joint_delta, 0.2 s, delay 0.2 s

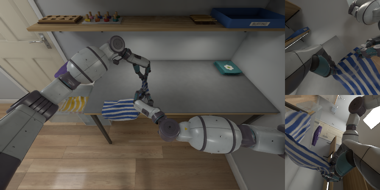R joints 63 48 -88 131 -51 -51 21, 593 -7 1021, 99 -6 -8, 7 97 21, 0, tips 18 40 152, 29 54 152, 6 57 152. L joints 75 30 -54 88 92 -71 -42, 726 -11 1024, 0 -16 -99, -5 99 -16, 0, tips 23 -48 155, 31 -67 156, 4 -58 153. Torso joints 521. Base. Head 0 49. Camera 163 -1 1492, 66 0 -75, 0 -100 0

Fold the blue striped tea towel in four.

R539437473505602446352500t507536485i499482490m501492495 L471550532524538516477500t504457479i496532486m503509494 B500500500 E500500
